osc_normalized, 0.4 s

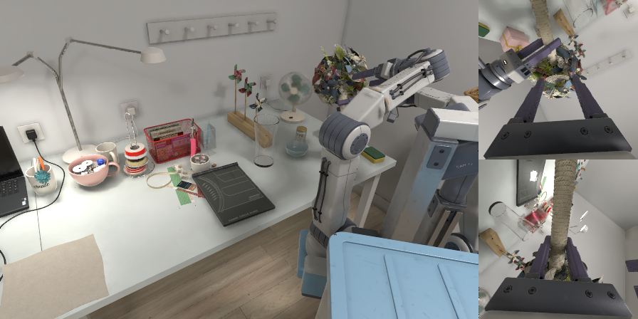R 659 186 357, -18 96 -22, -52 10 85, 29. L 618 136 470, 78 46 -43, -33 88 35, 58. Camera -403 326 786, 82 17 -55, 22 -98 1

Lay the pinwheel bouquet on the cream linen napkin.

[0.151, -0.124, 0.163, 0.142, -0.123, 0.219, 1.00, -0.125, -0.200, -0.305, -0.119, -0.147, 0.121, -0.45]
